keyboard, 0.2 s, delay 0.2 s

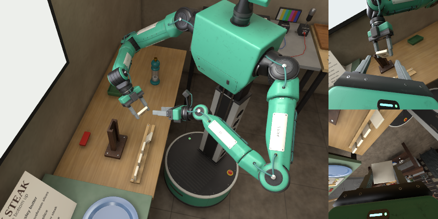R -63 979 800, 55 74 -40, 71 -15 69, 57. L 21 925 769, -87 35 35, 49 52 70, 72. Base. Camera 1281, 3 77 64, 100 -5 0

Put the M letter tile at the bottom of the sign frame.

R> i5 e2 l6 x13 L> a3 f5 w5 k2 q1 j2
